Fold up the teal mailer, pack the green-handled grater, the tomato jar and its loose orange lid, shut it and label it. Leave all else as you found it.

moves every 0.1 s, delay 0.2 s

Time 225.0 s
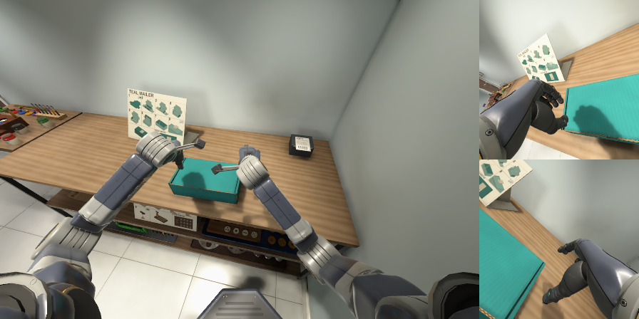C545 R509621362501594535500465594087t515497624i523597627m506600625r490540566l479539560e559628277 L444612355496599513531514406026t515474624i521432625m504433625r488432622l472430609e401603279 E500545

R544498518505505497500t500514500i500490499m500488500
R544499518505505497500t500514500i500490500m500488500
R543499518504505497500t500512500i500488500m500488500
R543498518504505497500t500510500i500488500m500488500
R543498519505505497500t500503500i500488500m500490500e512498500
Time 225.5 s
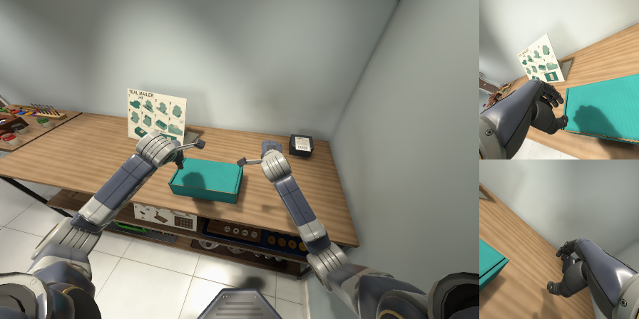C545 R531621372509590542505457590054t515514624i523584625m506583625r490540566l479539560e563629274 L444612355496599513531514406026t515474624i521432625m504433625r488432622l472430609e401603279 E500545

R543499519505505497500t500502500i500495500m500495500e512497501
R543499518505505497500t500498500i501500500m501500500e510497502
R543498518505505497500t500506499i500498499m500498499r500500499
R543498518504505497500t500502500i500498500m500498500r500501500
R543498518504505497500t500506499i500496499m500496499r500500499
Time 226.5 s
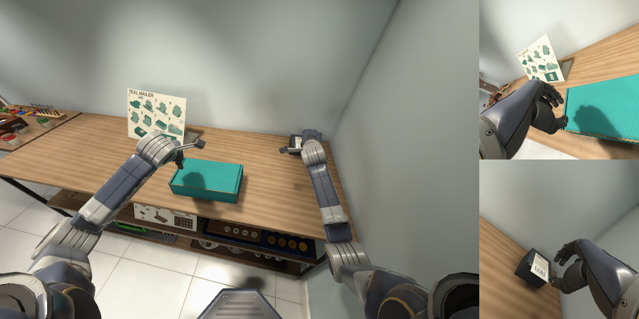C545 R579619395527581552516443580030t515525624i524570625m506569625r490540566l479539559e574625276 L444612355496599513531514406026t515474624i521432625m504433625r488432622l472430609e401603279 E500545

R499499498
hold
hold
R501512500507500499500
R501523500515500497500
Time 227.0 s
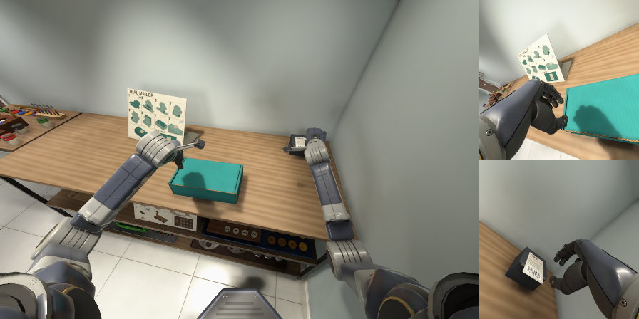C545 R582619396529580553517441579031t515524624i524569626m506570626r490540566l479539559e574625276 L444612355496599513531514406026t515474624i521432625m504433625r488432622l472430609e401603279 E500545

R500524499515500496500
R500520499513501497500e486509486
R500519500512500498500e489506490
R500518500510499498500e493504494
R500517500509500498500e500501497
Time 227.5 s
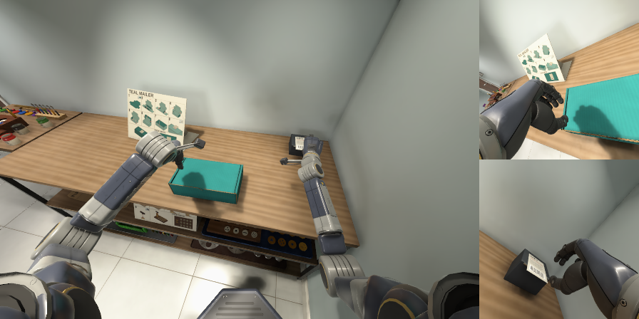C545 R582629397533564570514424563031t515524624i524570626m506570626r490540566l479539559e567632267 L444612355496599513531514406026t515474624i521432625m504433625r488432622l472430609e401603279 E500545

R501515500509501498500e508498500
R501514503509500498500e514495506
R503515516508499498500
R506516527507500499500
R507509527504500500500
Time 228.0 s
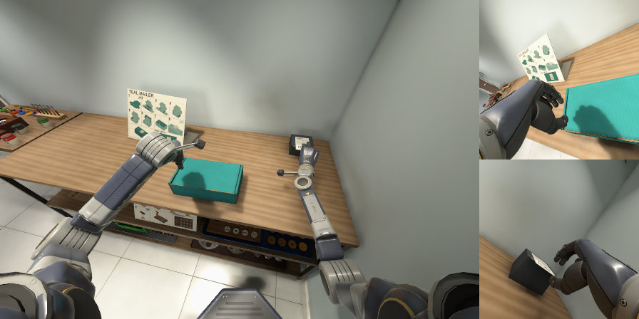C545 R582638399534552578511415552031t515524624i524570626m506570626r490540566l479539559e570631267 L444612355496599513531514406026t515474624i521432625m504433625r488432622l472430609e401604279 E500545

R505502520
R503499509500500500500
hold
R500499499
Rt500503501i500495500m500495500
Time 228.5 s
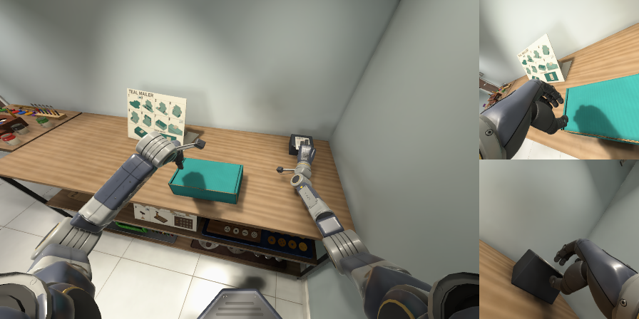C545 R585642410535546582509412546031t515524624i524570626m506570626r490540566l479539559e574622281 L444612355496599513531514406026t515474624i521432625m504433625r488432622l472430609e401603279 E500545

Rt500504501i500494500m500494500
Ri500494500m500494500
Rt500506500i500494500m500494500
Rt500506500i500494500m500494500
Rt500506500i500494500m500494500
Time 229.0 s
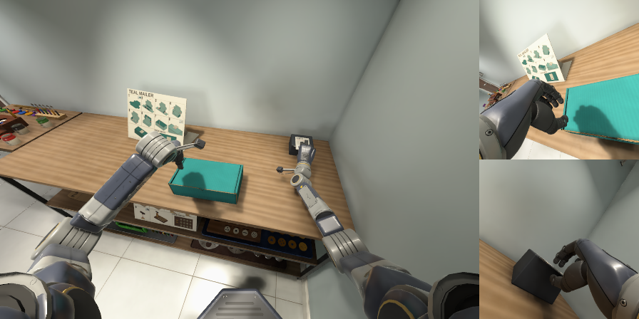C545 R585642411535546581509412546022t515527625i524564626m506564626r490540566l479539559e574622281 L444612355496599513531514406026t515474624i521432625m504433625r488432622l472430609e401603279 E500545

Rt500506500i500494500m500494500
Rt500506499i500494499m500494499
Rt499506499i500493499m500494499
Rt499506500i500498500m500495500
Rt499500500m500499500
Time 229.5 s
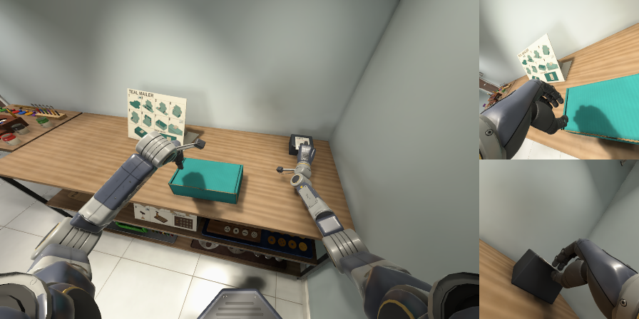C545 R585642411535546581509412546004t516537625i524556626m506555625r490540566l479539559e574622281 L444612355496599513531514406026t515474624i521432625m504433625r488432622l472430609e401603279 E500545

Rt501507497i499496498m500497498r500500499l500500499
Rt502513495i498492497m499494496r500500497l501500498
Rt502517493i498491496m499492495l501500497
Rt502514494r500500497
R500499498500500500500i498490496m499491495r500500497l501500497
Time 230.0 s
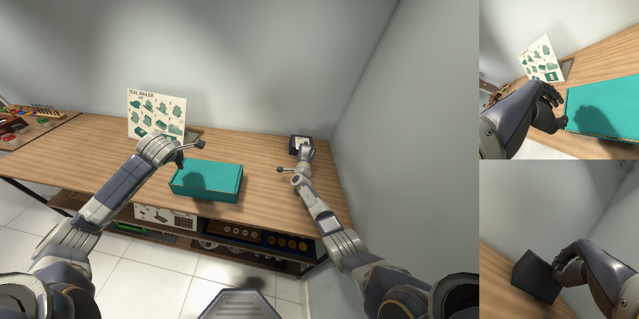C545 R585642411535546582509412546000t515539624i524554626m507554625r490540565l479539559e574622281 L444612355496599513531514406026t515474624i521432625m504433625r488432622l472430609e401603279 E500545

R500492497501500500500t502513495r500500497
R499483496503500499500r500500497l500501498
R498476494507500499500r500500497l500500498
R498475493510500498500m500493497l500500498
R499477494512500497500r500501497l500501498
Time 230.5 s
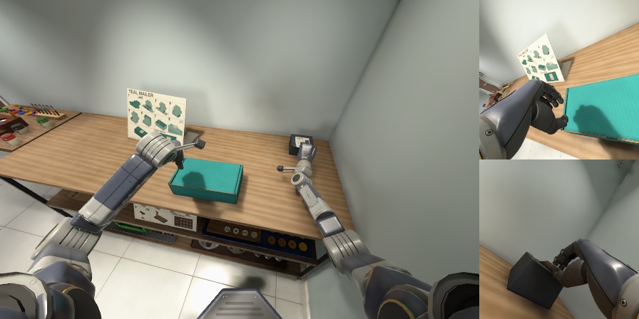C545 R585638410535544583509411544000t516541623i524552625m505552624r490540561l479539555e574623280 L444613355496599513531514406026t515474624i521432625m504433625r488432622l472430609e401603279 E500545

R499478495513500497500
R499479494513500497500
R499480494512500498500
R500486496507500499500m500493496r500501499l500501499
hold
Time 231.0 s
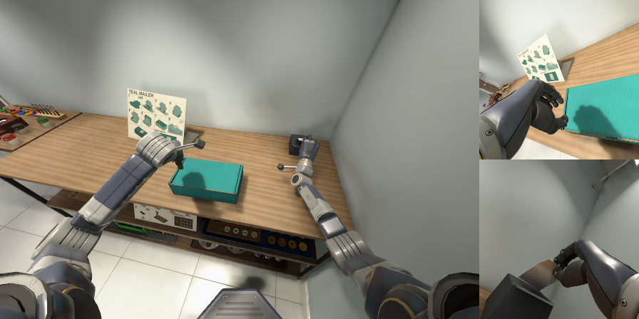C545 R584624407537521591504402521000t516541623i524552625m506552625r490541557l479540552e576622280 L444612355496599513531514406026t515474624i521432625m504433625r488432622l472430609e401603279 E500545

R500499499501500500500
Rr499501499
hold
hold
B497506496
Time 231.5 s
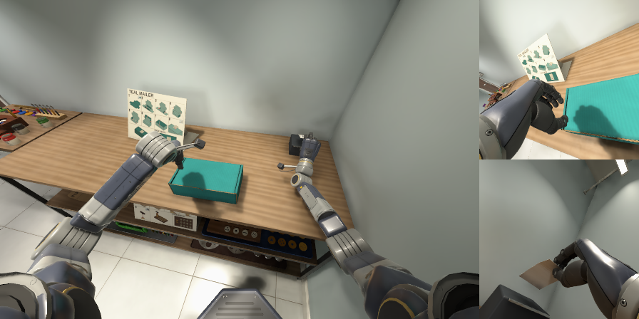C545 R584622407537517591504401517000t516541623i524552625m506552625r490542556l478541551e576622281 L444612355496599513531514406026t515474624i521432625m504433625r488432622l472430609e401603279 E500545

B492517490
B486530484
B481540478
R495496496500500499500 B477548474
B475553471
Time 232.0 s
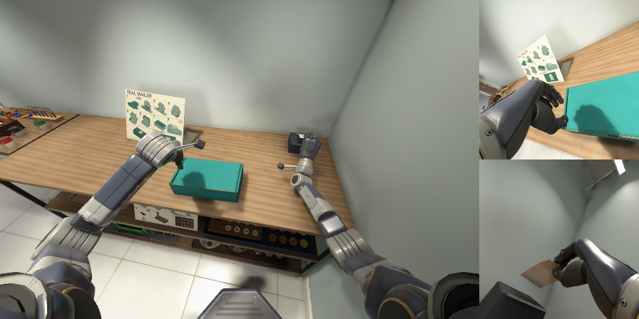C545 R583623407537517591504402517000t516541623i524552625m506552625r490542556l478541551e574622280 L443612354495599513531514406026t515474624i521432625m504433625r488432622l472430609e399603278 E500545

B475556469
B476555469
B477552471
B479545475
B483537479
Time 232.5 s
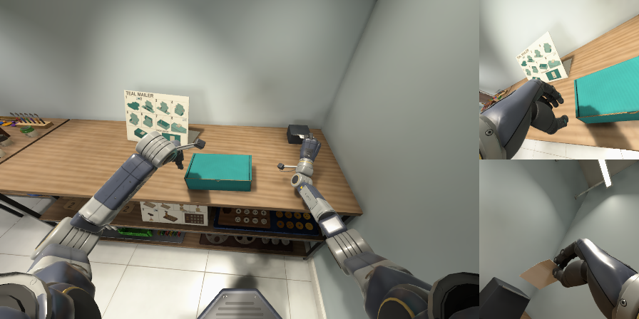C545 R584622407537517591503402517000t516541623i524552625m506552625r490542556l478541551e576622281 L444612355496599514531514406026t515474624i521432625m504433625r488432622l472430609e401604280 E500545

B487526485
B493514492
hold
hold
hold
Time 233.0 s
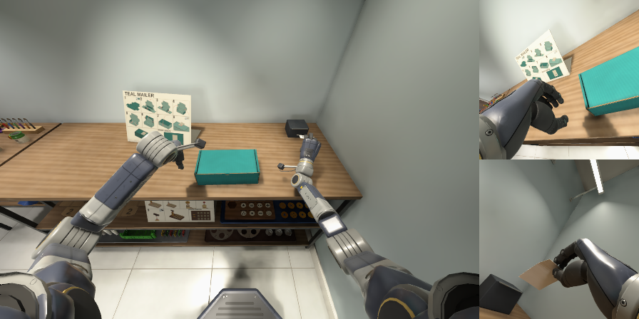C544 R585622408537517591503401517000t516541623i524552625m506552625r490542556l478541551e578622282 L445612355496599514531514406026t515474624i521432625m504433625r488432622l472430609e403603281 E500545

R499498498
hold
Rt501512496r500501500
hold
hold
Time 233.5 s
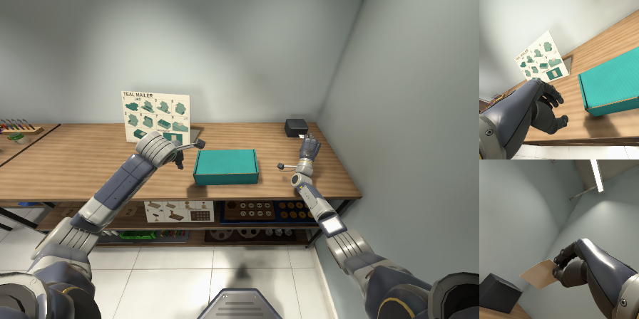C545 R584622407537517591503402517000t516541623i524552625m506552625r490542556l478541551e576622281 L444612355496599514531514406026t515474624i521432625m504433625r488432622l472430609e401603279 E500545

hold
hold
R481497487500499500500 L504501506499508500500r500501500l500501500
R463495476501497500500 L509502514499515500500t500494499i499503500m500502500
R457495473501496500500 L510503516499518501500t500499500i499500500m500501500
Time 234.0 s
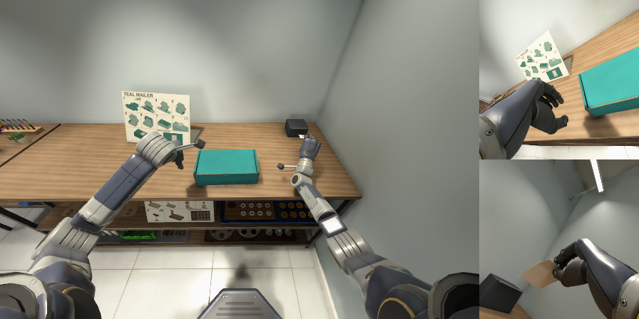C545 R584622407537517591504402517000t516541623i524552625m507552625r490543556l478541551e576622281 L444612355496599513531514406026t515474624i521432625m504433625r488432622l472430609e401603279 E500545

R457495474501496500500 L510503516498518501500t500492498i500504499m500502499
R456495474501497500500 L511503516498518500500t500501500i500501500m500501500
R456496475501497500500 L511503516498518500500t500495499i500503499m500502499
R455498479501496500500 L510503517498518501500t501492498i500504499m500503499e500490509
R453500483501496500500 L511503517498518501500t500504502i500498501m500499501e502489511
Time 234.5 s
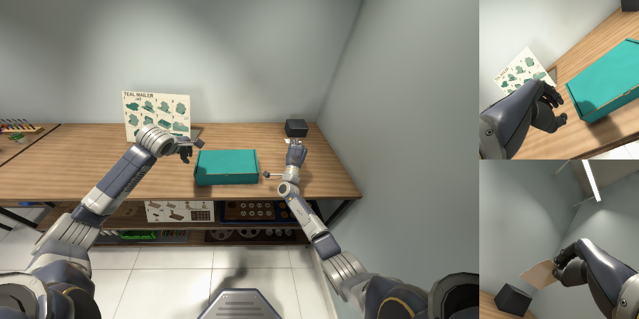C545 R559619392531516594503401516000t516541623i524552625m507552625r490543556l478541551e569632266 L450615365499599510496510401019t515469623i521435625m504435625r488433622l473431609e401601282 E500545

R451501488500496500500 L511503516499518500500m500498501e504491511
R451502491500496500500 L511503516499518500500t499508502
R452503491501496500500 L510503516498518501500
R452503491501496500500 L511503516498518501500
R451502491501496499500 L511503516499517500500
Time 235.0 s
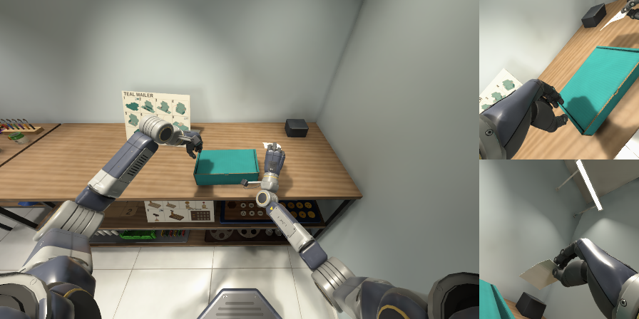C545 R535620385524516596502401516000t516541623i524552625m507552625r490543556l478541551e564633266 L455616373500600507466506406023t515472625i521434626m504434625r488433622l473431609e403596287 E500545

R451503491501497500500 L511503517499517500500
R451503491501497500500 L511503516498518501500
R451503491500496500500 L511503516498518501500
R452503492500496500500 L511503516499518501500
R455502492500497500500 L511502515499517501500
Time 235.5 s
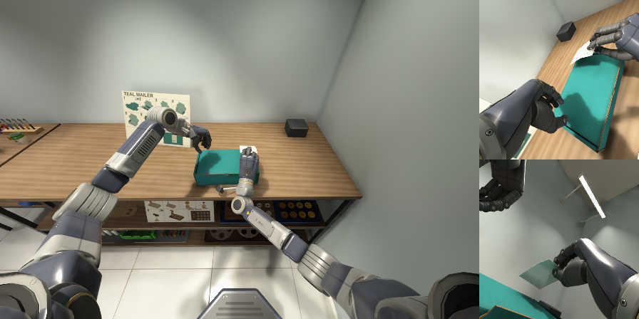C545 R507622381518514597500401514000t516541623i524552625m507552625r490543556l478541551e555630273 L461619383501600502436502423024t515472624i521434626m504434625r488433622l473431609e410590297 E500545

R472501494500498500500 L508501509499510500500
L503500502500503500500
hold
L501499498501500500500
R501499499
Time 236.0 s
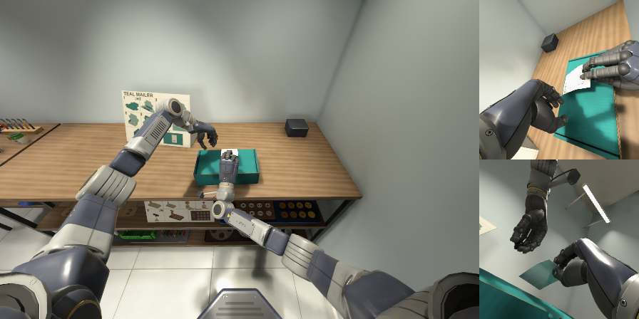C545 R489623377514514598499401514000t516541623i524552625m507552625r490543556l478541551e545626278 L465620389500600499420500440024t515472624i521434626m504434625r488433622l473431609e420585304 E500545

L500499499
R501502500
R502508500500502500500
R501512499497503500500 L509502500
R501512497494502500500 L523506503
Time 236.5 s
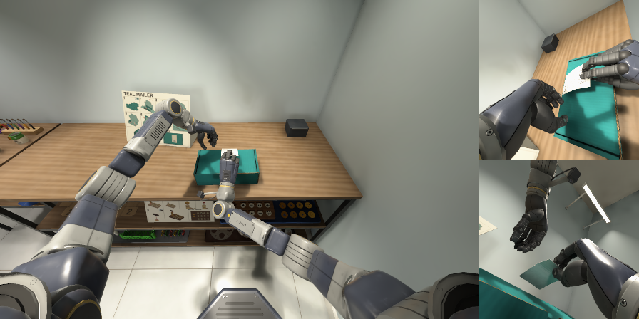C545 R489624378514514598499401514000t516541623i524552625m507552625r490543556l478541551e544626279 L465620389500600500420500440024t515472624i521434626m504434625r488433622l472431609e420585304 E500545

R502510496490501500500 L533509504e520496509
R502508495486500500500 L536510505
R501506495483500500500 L534512505
R501505496483500500500 L531517503
R500505496483500500500 L524522501
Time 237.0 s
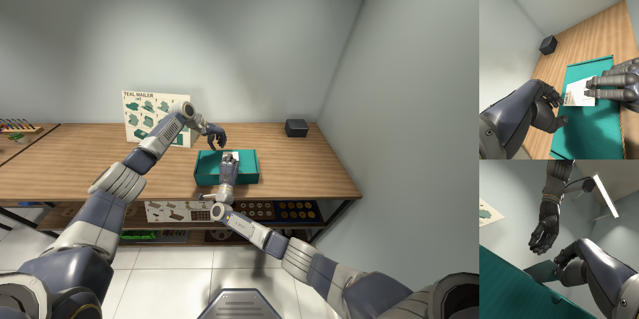C545 R489631377517528594500404529000t516541623i524552625m507552625r490543556l478541551e545628276 L477624392500600500420500440024t515472624i521434626m504434625r488433622l473431609e427584307 E500545

R500506497483500500500 L515528499
R500504497487499500500 L509527498
R500501498 L506521497
L504513497
Rt500513495m499491495
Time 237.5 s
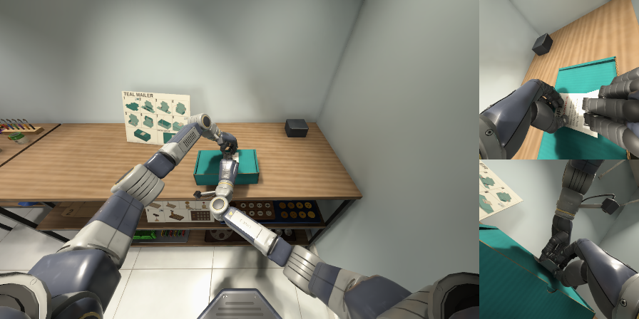C545 R489635375516556581499418557000t516541623i524552625m507552625r490543556l478541551e546630271 L489637393501600500420501439025t515474624i521434625m504434625r488433622l473431609e437588308 E500545

L501513497
Lt502497500
Li501498500m500499500
R501500500500500500500 Lt502496500
Lt502495500i501497501m499498501
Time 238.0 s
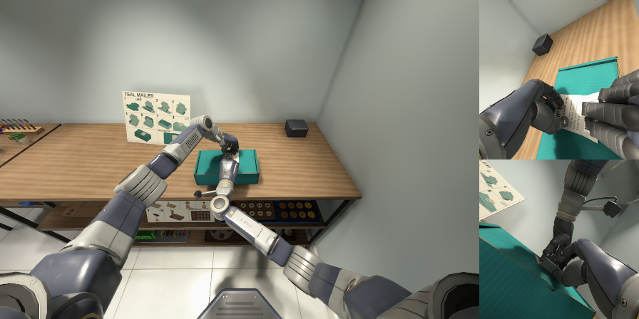C544 R490636375517556581499418557000t516540624i524551625m507551624r490543556l478541551e546630272 L490637394500600501421501439025t514475624i521435625m504435625r488433622l473431609e438588309 E500545

hold
Lt503495500i500497501
R501500500500500500500 Lt503494500
Lm500498501
hold
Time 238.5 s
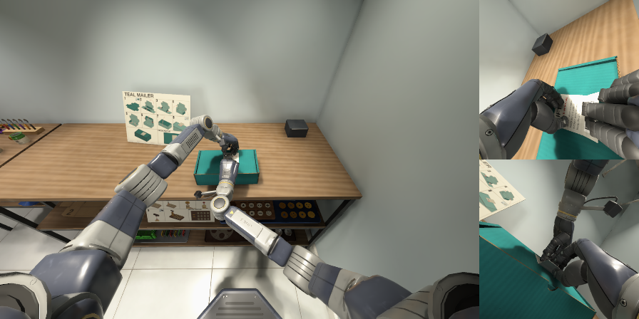C544 R490636376516557581499418557000t516540624i524551625m507551624r490543556l478541551e546630272 L490637394500600501420501439025t514475625i521435625m504434625r488433622l473431609e438588309 E500545

hold
Lt504494499i500497501
hold
Lt504493499m501498501
hold
Rt500511496i498495498m499494497
Rt500504499i499498500m499498499
Rt500499500i500501500m500501500 Lt505492499
